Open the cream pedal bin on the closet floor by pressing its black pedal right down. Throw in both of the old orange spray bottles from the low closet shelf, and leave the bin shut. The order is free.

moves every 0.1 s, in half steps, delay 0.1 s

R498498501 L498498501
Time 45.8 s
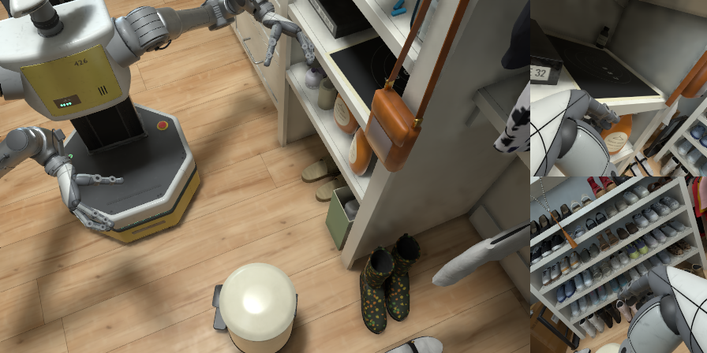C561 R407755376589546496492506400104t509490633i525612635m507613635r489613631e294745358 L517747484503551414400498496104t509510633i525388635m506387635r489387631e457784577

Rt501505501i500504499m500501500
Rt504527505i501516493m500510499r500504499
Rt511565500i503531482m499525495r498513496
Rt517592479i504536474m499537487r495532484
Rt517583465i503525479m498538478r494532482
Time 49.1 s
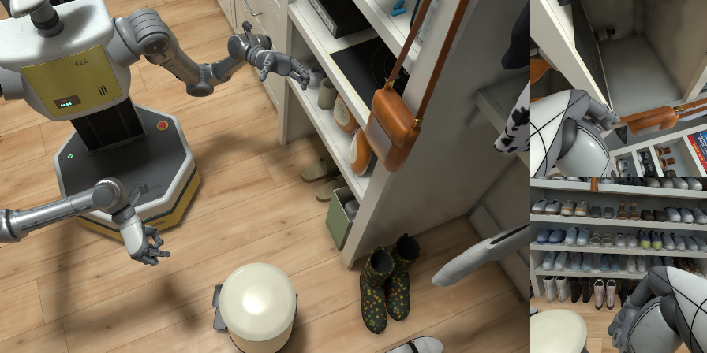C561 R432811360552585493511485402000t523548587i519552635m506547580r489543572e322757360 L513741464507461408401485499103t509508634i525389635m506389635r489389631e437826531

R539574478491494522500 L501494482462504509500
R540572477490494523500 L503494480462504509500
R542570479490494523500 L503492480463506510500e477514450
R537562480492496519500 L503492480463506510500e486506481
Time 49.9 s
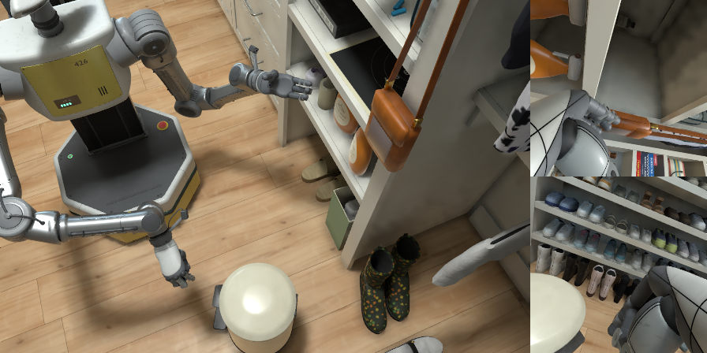C561 R445836352529595486522479405000t523548587i519552635m506547580r489543572e345761367 L515737457510420440405474518103t509508634i525389635m506389635r489389631e430831517

Re510494503 L503490480463506510500
R498498501500500500500 L503490480462506513500
L503488480462508513500
L503488478464508512500
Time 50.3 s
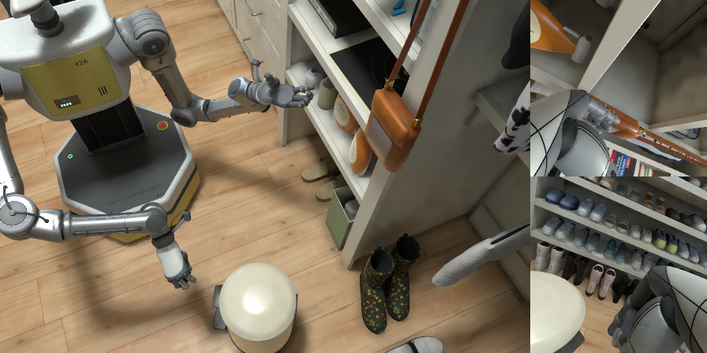C561 R445836352528595486522479405000t523548587i519552635m506547580r489543572e346760368 L517735454515409462408473530103t509508634i525389635m506389635r489389631e427832504

L504488479464506512500
L504488479462506513500
L503486480464508515500e487494422
L504486479464508515500e485492416
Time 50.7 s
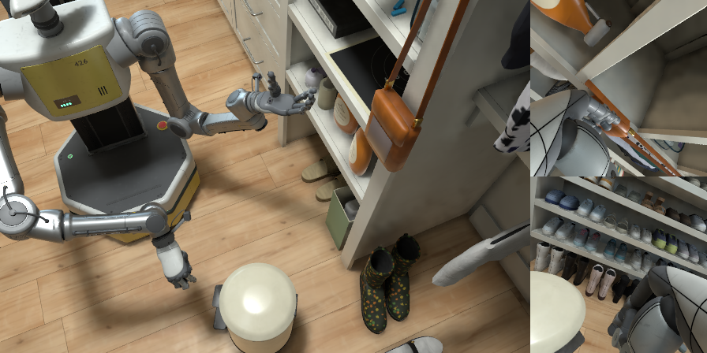C561 R445836352528595486522479405000t523548587i519552635m506547580r489543572e346760368 L518733451523404486413473541103t509508634i525389635m506389635r489389631e426832491

L504486479464508515500e497490437
L504484479464508515500e515492466
L504486479465506516500e526492478
L503484480464506515500e530492477
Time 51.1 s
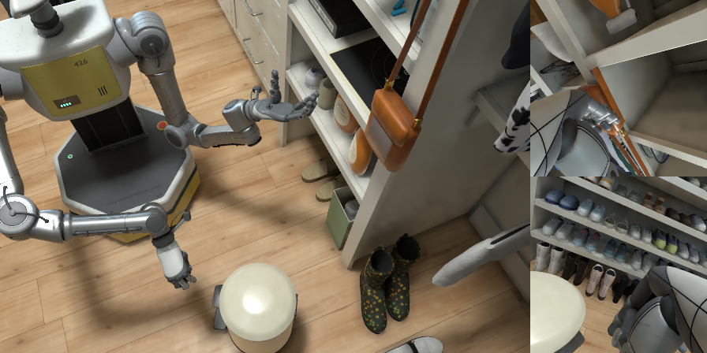C561 R445836352529595486522479405000t523548587i519552635m506547580r489543572e346760368 L520730447533406509418476552103t509508634i525389635m506389635r489389631e428830482

L504484479464508515500e535490474
L504482479465508516500e538486471
L504480479465506516500e542482469
L506480481465506516500e543480467
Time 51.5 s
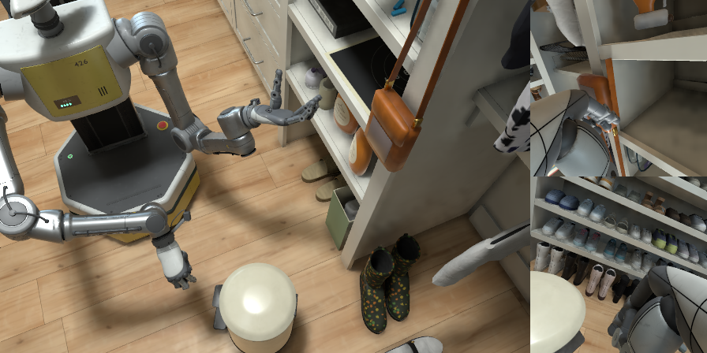C561 R445836352529595486522479405000t523548587i519552635m506547580r489543572e346760368 L522727444544415530423482561103t509508634i525389635m506389635r489389631e435827476

L507480480466508518500e545478466
L507478480466508518500e547474462
L506478481466506518500e547470459
L506478481466506518500e549468458
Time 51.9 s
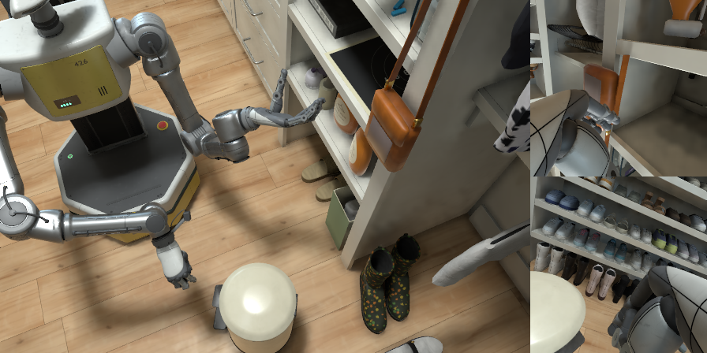C561 R445836352529595486522479405000t523548587i519552635m506547580r489543572e346760368 L524725440555431547428488568103t509508634i525389635m506389635r489389631e445822469

L507478480466508521500e550464457
L507476480466506521500e539460445
L508476481467506522500e535454441
L508474481467506522500e526452435
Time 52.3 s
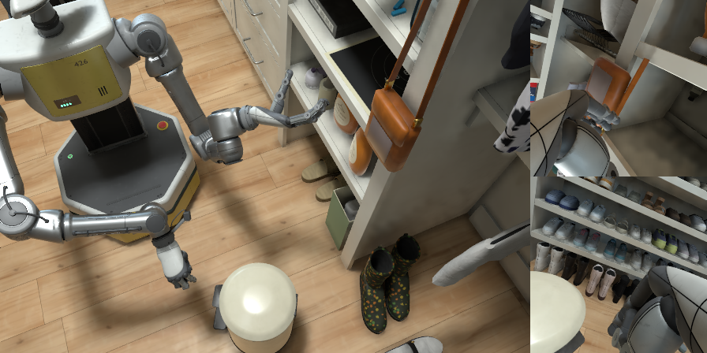C561 R445836352529595486522479405000t523548587i519552635m506547580r489543572e346760368 L527721436566453558432495573103t509508634i525389635m506389635r489389631e454814459

L508474481470506523500
L508474481468504524500
L510474480469504526500e514440429
L513474480469504526500e524434439
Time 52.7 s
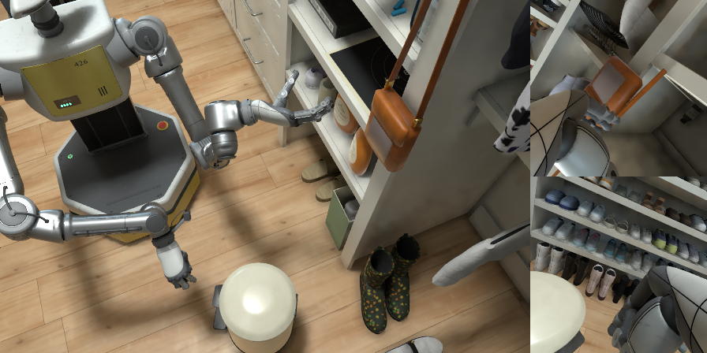C561 R445836352529595486522479405000t523548587i519552635m506547580r489543572e346760368 L529718432574478564435500576103t509508634i525389635m506389635r489389631e456803444

L514472482470502527500e515430436
L513472480472502529500
L513470480474502529500
L514472479474500529500
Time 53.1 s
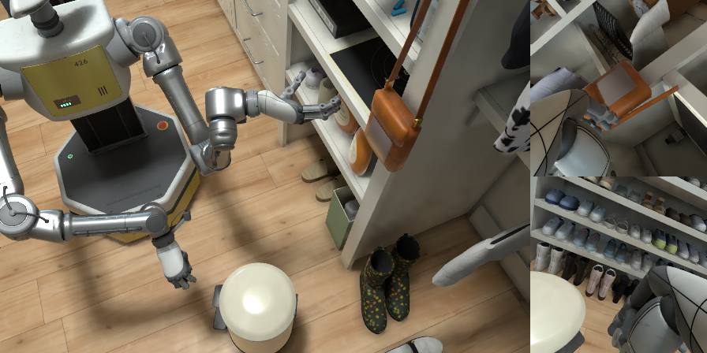C561 R445836352529595486522479405000t523548587i519552635m506547580r489543572e346760368 L533714428576506564435502576103t509508634i525389635m506389635r489389631e458787430

L516474481477500530500
L512478483484500525500
L507482490489500518500
L504488495491500512500
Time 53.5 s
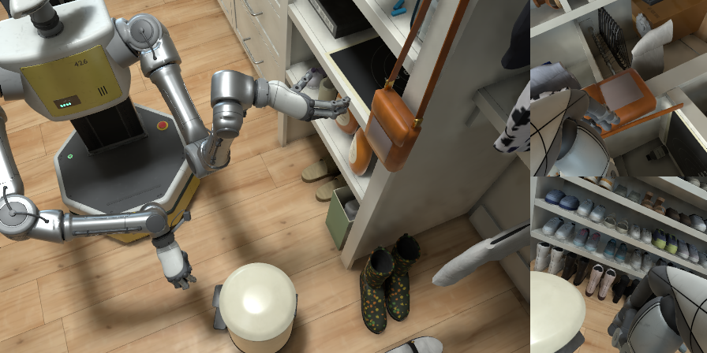C561 R445836352529595486522479405000t523548587i519552635m506547580r489543572e346760368 L536711425573527563435500576103t509508634i525389635m506389635r489389631e458772421

L502492499495500506500
L500494500
hold
L497498500500500500500
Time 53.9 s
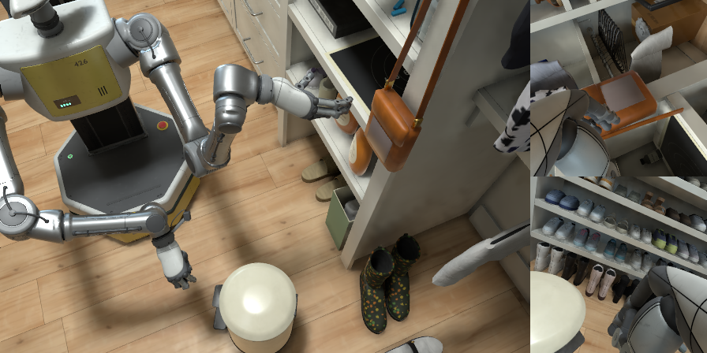C561 R445836352529595486522479405000t523548587i519552635m506547580r489543572e346760368 L536710424572531562434500576103t509508634i525389635m506389635r489389631e458769420

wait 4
L497494502
R498496501 L495494504
hold
hold
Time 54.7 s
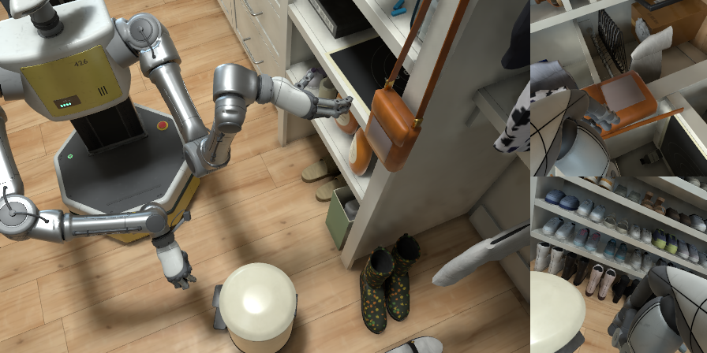C561 R445836352529595486522479405000t523548587i519552635m506547580r489543572e346759368 L536710424572531562435500576103t509508634i525389635m506389635r489389631e458769420

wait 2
R498502501e501508502 L498502501e500508500
R498510501e501516502 L498508501e500514500
R498518501e501524502 L498518501e500522500
R497524500e501530502 L497524500e500530500
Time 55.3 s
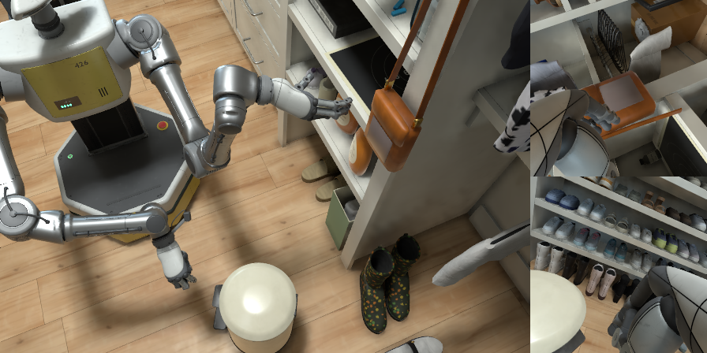C561 R445838352528595486522479405000t523548587i519552635m506547580r489543572e346762368 L536712424572531562434500576103t509508634i525389635m506389635r489389631e458771420

R498532501e501538502 L496532501e500538500
R498540501e501544502 L497538502e500544500
R498546501e502550503 L498544501e498550501
R498552501e502552503 L498552501e498556504
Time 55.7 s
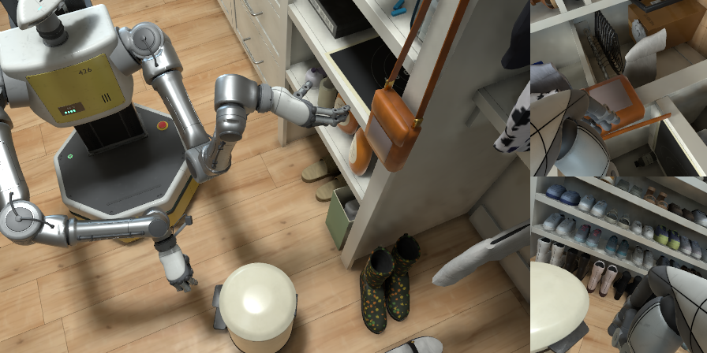C561 R445847352528595486522479405000t523548587i519552635m506547580r489543572e346770368 L536721424572531562435500576103t509508634i525389635m506389635r489389631e458780420

R498552501e502552503 L497552500e498556504
R498550501e502552503 L498548501e497554502
R499540498e501546502 L497538502e499544498
R498542501e501546502 L497540502e500546500
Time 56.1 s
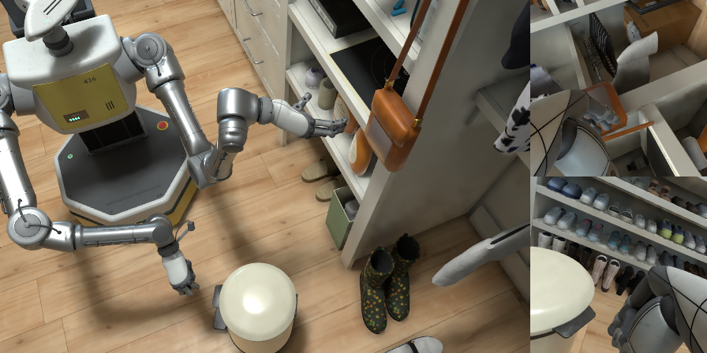C561 R445857352528595486522479405000t523548587i519552635m506547580r489543572e346780368 L536731424572531562435500576103t509508634i525389635m506389635r489389631e458790420

R498542501e501548502 L497542500e498548501
R498542501e501546502 L497542500e498546501
R499538498e500544500 L498538501e500542500
R498540501e501546502 L497540502e500544500
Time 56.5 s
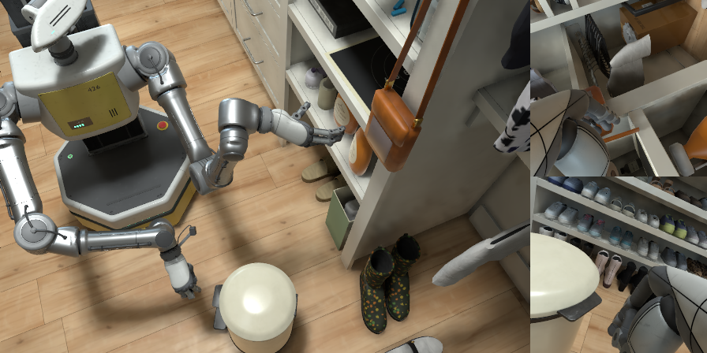C561 R445866352529595486522479405000t523548587i519552635m506547580r489543572e346789368 L536740424572531562434500576103t509508634i525389635m506389635r489389631e458799420

R498540501e501546502 L498538501e500544500
R498538501e501544502 L497538500e500544500
R500540500e501546502 L498540501e498546501
R500538500e501544502 L497538502e500544500
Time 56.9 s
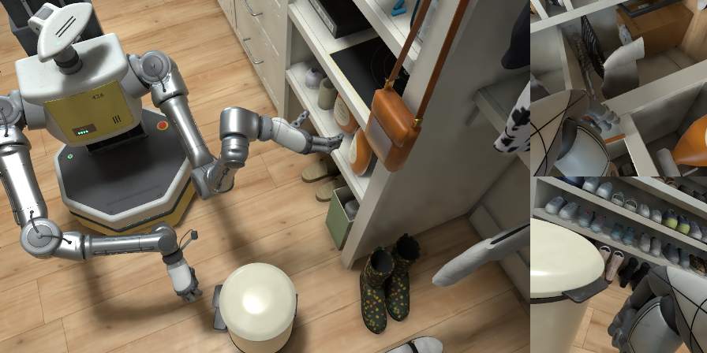C561 R445875352529595486522479405000t523548587i519552635m506547580r489543572e346798368 L536749424572531562435500576103t509508634i525389635m506389635r489389631e458808420

R498542501e501546502 L498542501e498546501
R497540500e501544502 L497540500e498546501
R498538501e501542502 L497538500e500542500
R500538500e501544502 L497536502e500542500
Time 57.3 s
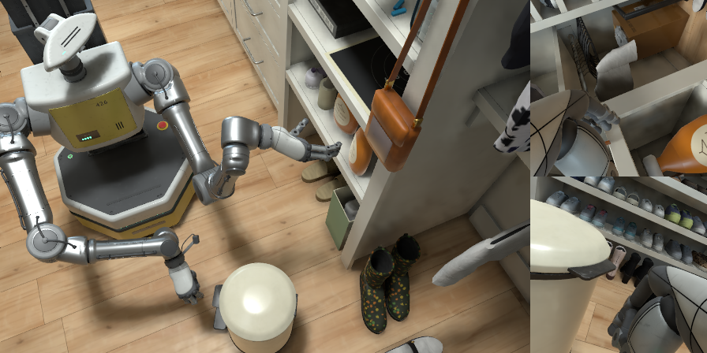C561 R445884352529595486522479405000t523548587i519552635m506547580r489543572e346806368 L536758424572531562435500576103t509508634i525389635m506389635r489389631e458816420

R500540500e501546502 L498538501e500544500
R498540501e501546502 L498540501e500544500
R498540501e501544502 L498540501e500546500
R498540501e501544502 L497538502e500544500
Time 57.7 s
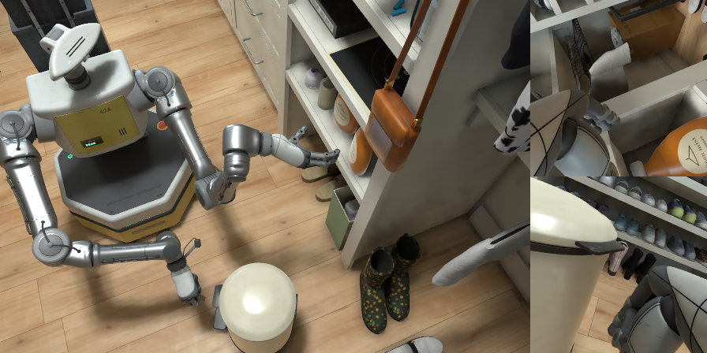C561 R445892352529595486522479405000t523548587i519552635m506547580r489543572e346815368 L536766424572531562435500576103t509508634i525389635m506389635r489389631e458825420

R500542500e501546502 L498540501e498546501
R500542500e501546502 L497540500e498546501
R500542500e501546502 L497542500e498546501
R498540501e500544500 L498540501e500546500
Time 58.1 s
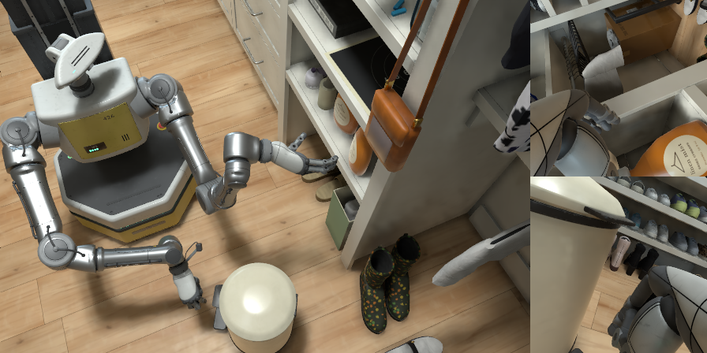C561 R445901352529595486522479405000t523548587i519552635m506547580r489543572e346824368 L536775424572531562435500576103t509508634i525389635m506389635r489389631e458834420

R498540501e500546500 L498540501e500546500
R498540501e500546500 L498540501e500546500
R500542500e501548502 L498542501e498546501
R500542500e501546502 L498542501e498546501
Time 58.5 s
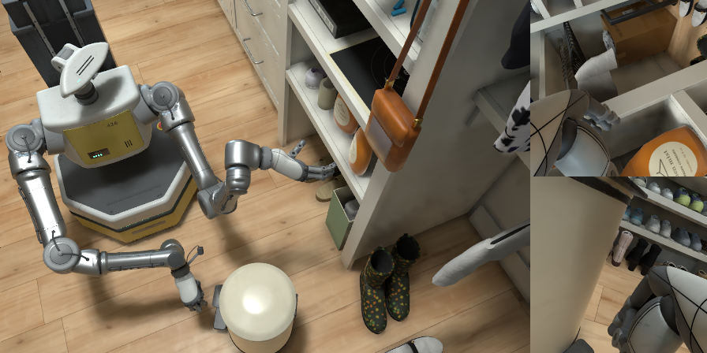C561 R445910352529595486522479405000t523548587i519552635m506547580r489543572e346833368 L536784425572531562435500576103t509508634i525389635m506389635r489389631e458843420

R500540500e501546502 L498540501e498546501
R498538501e500544500 L497538500e500544500
R498534501e499542498 L498534501e502540499
R500528500e499538498 L498526501e503534498
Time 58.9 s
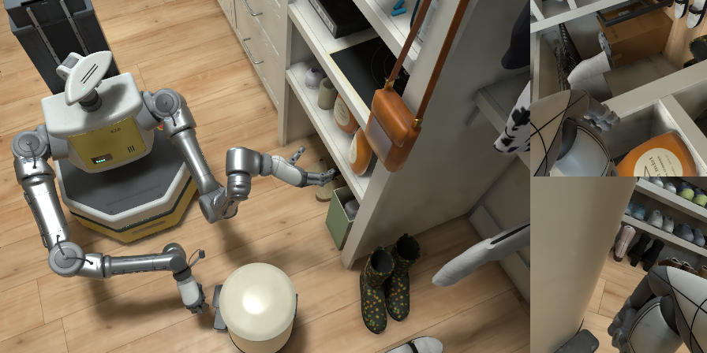C561 R445919352529595486522479405000t523548587i519552635m506547580r489543572e346841368 L536792424572531562435500576103t509508634i525389635m506389635r489389631e458851420

R500520500e500528500 L498518501e502524499
R499512498e500518500 L497510500e500516500
L498504501
hold
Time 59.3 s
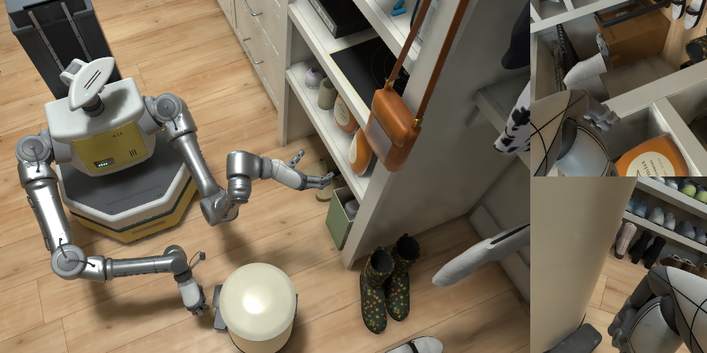C561 R445922352529595486522479405000t523548587i519552635m506547580r489543572e346845368 L536795424572531562435500576103t509508634i525389635m506389635r489389631e458854419

hold
hold
R510516497e520504510 L519500508
R522534493e536500518 L543502517
R534552489 L569504528
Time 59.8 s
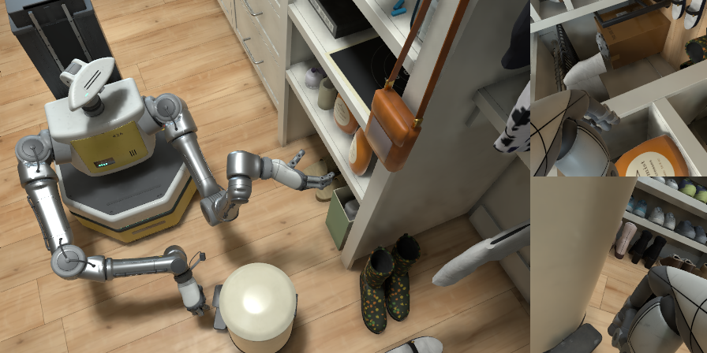C561 R446924351529595486522479405000t523548587i519552635m506547580r489543572e349845369 L539795425572531562434500576103t509508634i525389635m506389635r489389631e461854421

R538560487 L582504533
R532560489 L588504537
R522552493e536530535 L583504537
R510542497e530520527 L575504533499502498500
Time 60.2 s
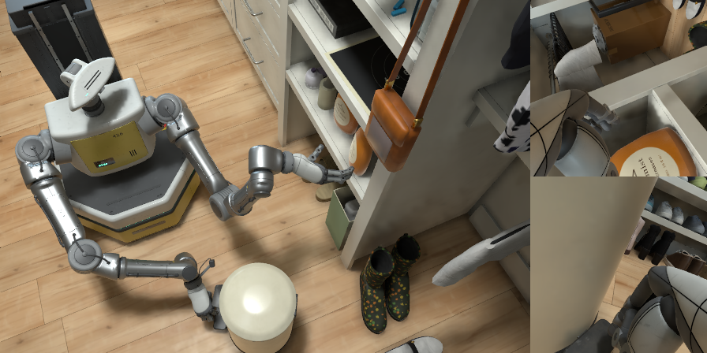C561 R453936349528595486522479405000t523548587i519552635m506547580r489543572e358851376 L556797432571531563434499575103t509508634i525389635m506389635r489389631e470852426

R503532500e522512519 L567504529
R499522498 L558506527500496497500
R500518500 L548506524502488499500
R498518501 L536506518500476500500
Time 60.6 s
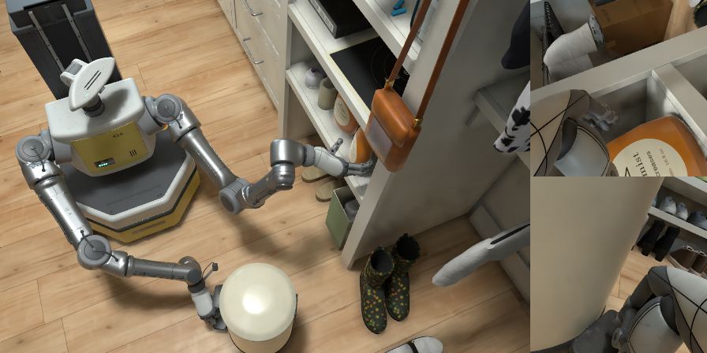C561 R454942348529595486522479405000t523548587i519552635m506547580r489543572e360853379 L569798438570531564433500574103t509508634i525389635m506389635r489389631e477851431

R498520501i500498499 L524504512499468498500
R498528501 L516504508500462497500
R498534504e514516519 L513502508502460499500
R498538507i499501501e518514521 L511500512502460499500
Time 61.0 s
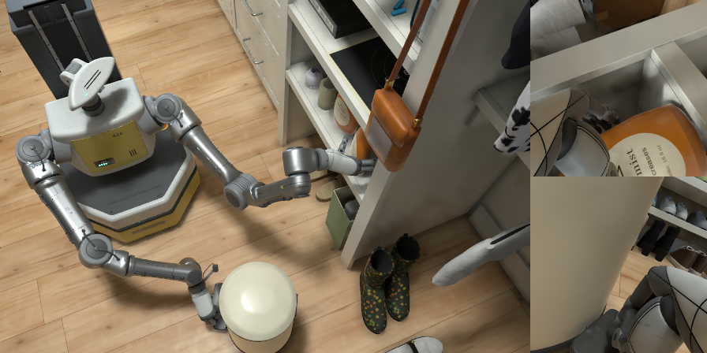C561 R454944348529594485522478405000t523548587i519550634m506547580r489543572e362854380 L573800441553531579417500556103t509508634i525389635m506389635r489389631e481848433

R498538507e520516523 L511500514502464499500
R496538505 L510502517500470500500
R498534504 L508500514500476500500
R498528504 L506498511500486500500
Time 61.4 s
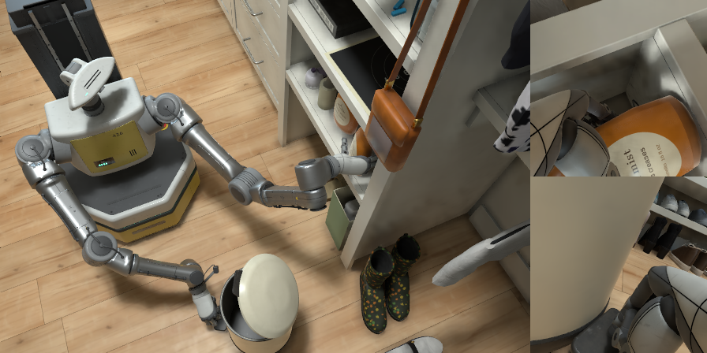C561 R454949348529595485522478405000t523548587i519551634m506547580r489543572e364856383 L575800445532531589406500534103t509508634i525389635m506389635r489389631e485842436

L502498506500492500500
hold
Ri500501500
hold
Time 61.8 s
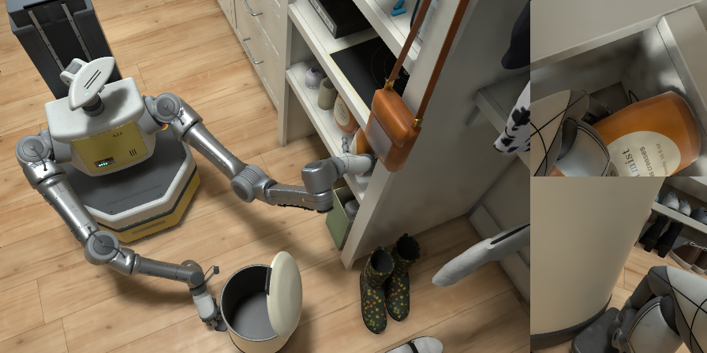C561 R455950348529595485522478405000t523548587i519551634m506547580r489543572e364856384 L575800446527531591404500528103t509508634i525389635m506389635r489389631e486841436

Ri499500500
Ri499501500
Ri499500500
Ri500499500
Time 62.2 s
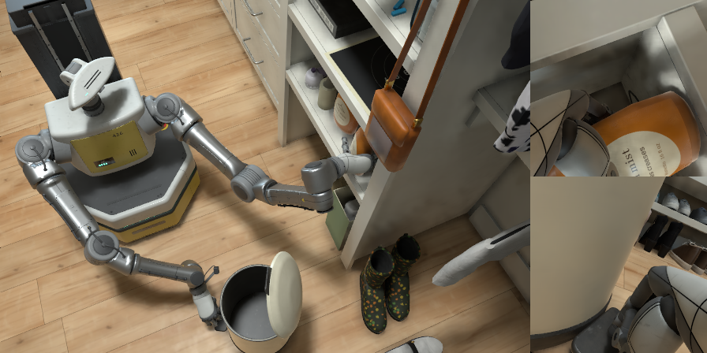C561 R455950348529595485522478405000t523548587i519551634m506547580r489543572e364856384 L575800446527531591404500529103t509508634i525389635m506389635r489389631e486841436

Ri500501500 L500498500
Ri500501500
Ri499503500
R497510502
